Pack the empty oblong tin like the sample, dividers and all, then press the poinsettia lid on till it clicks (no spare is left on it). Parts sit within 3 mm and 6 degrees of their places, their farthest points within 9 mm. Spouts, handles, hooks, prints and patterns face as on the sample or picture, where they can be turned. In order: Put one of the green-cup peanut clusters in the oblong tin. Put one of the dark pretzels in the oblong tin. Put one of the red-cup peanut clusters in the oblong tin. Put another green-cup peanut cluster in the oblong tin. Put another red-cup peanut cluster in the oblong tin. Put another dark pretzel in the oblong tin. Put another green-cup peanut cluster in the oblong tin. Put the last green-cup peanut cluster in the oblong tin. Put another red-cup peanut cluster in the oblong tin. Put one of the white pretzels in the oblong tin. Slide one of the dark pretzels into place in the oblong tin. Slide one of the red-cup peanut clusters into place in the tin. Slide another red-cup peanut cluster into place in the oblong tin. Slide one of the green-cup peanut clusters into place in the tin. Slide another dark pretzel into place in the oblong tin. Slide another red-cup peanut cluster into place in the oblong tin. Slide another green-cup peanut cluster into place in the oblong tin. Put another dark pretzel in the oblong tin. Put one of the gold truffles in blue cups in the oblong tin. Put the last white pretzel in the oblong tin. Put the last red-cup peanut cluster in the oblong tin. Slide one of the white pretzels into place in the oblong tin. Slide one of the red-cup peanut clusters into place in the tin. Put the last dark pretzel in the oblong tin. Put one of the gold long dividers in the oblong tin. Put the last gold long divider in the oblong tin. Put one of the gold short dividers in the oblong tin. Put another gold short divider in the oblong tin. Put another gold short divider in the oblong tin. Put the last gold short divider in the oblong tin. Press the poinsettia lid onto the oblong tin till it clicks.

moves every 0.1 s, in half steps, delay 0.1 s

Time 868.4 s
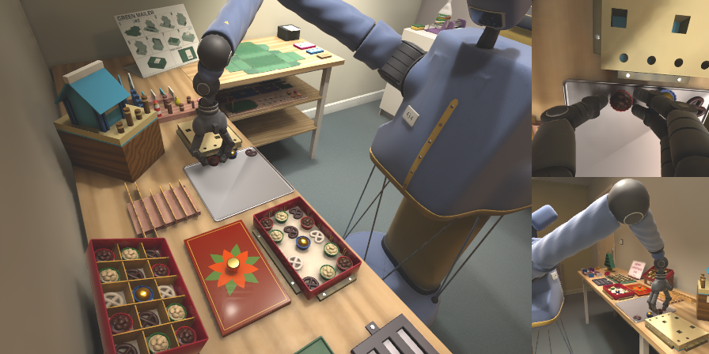C540 R464664462502600500585499553040t500468677i515531678m485530678e503538555

Rt500505500i500495500m500495500
Rt500501500i500495500m500499500
Rt500503499i500498499m500498499
Rt500506498i500497499m500496499
Rm500495499
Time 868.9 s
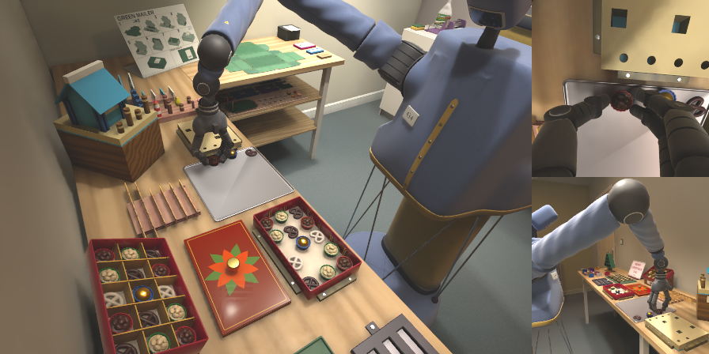C540 R464664462502600500585499553033t500471677i515526678m485527678e503538555

Rt500505499m500496499
R503492498t500505499
R504482500i500496499e504492502
R503462501e510482505
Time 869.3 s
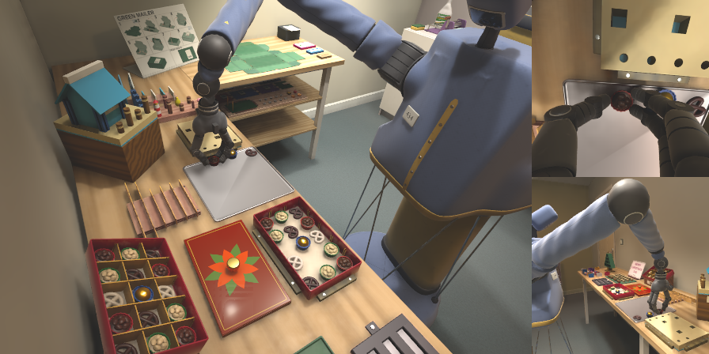C540 R464664462502600500585499553031t500472677i515526678m485526678e503537555

R502438499e516472506
R506432491m500496499e517470504
R516444480500498500500e511474491
R534468457t500506498e500482474
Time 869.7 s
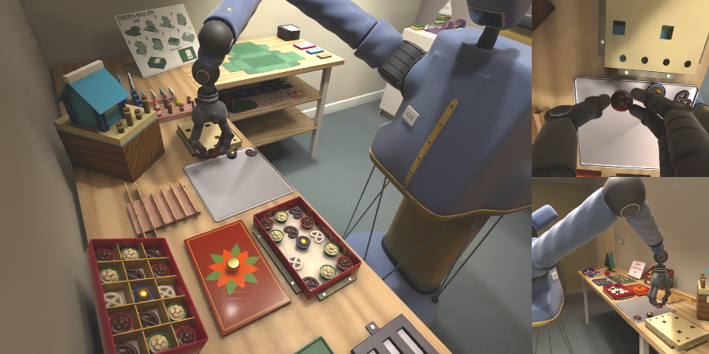C540 R464653461501600499585499553031t500473677i515526678m485526678e506532556

R554486429500496500500e489490453
R569498408500494500500m500495499e482492435
R575500399500494500500
R579502397500494500500i500495498
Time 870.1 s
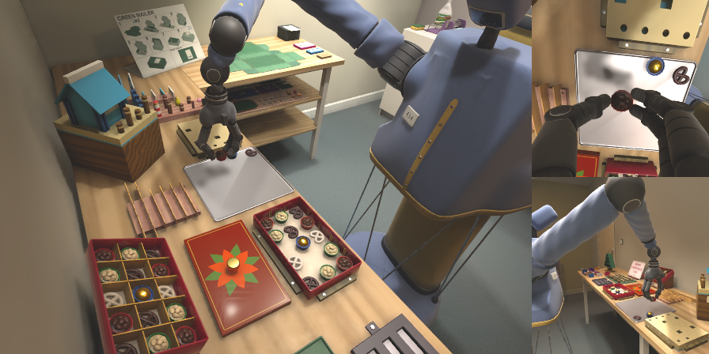C540 R473650448501600499583499555031t500473676i515526678m485526678e505528547

R580502399500494500500t500506498e482496416
R580500399500494500500e486494412
R579498397e488496408
R579502397499494498500e489500405
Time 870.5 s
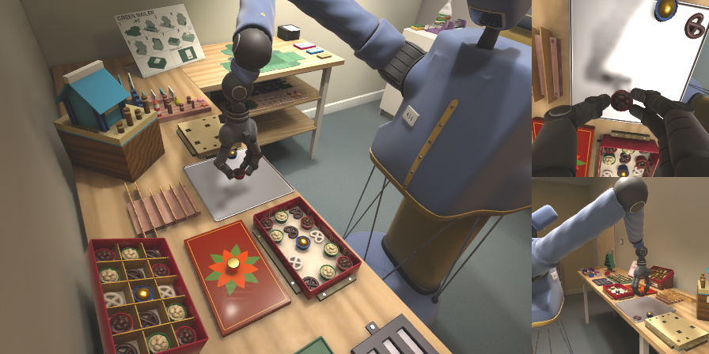C540 R487650430501600500581499558031t500473676i515526678m485526678e502525528

R579502397499494498500e493500404
R579500397497494499500e497500402
R579500397498494501500e500502400
R579500397500494500500e503504398
